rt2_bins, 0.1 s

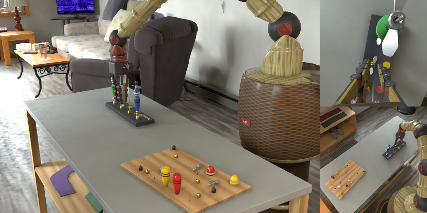R 602 -424 70, 0 0 -100, -94 -33 0, 21. Base. Camera 1149 1339 628, -37 -88 -31, -92 39 -3

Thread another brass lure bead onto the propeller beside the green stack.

0 128 128 141 128 128 128 215 128 128 128
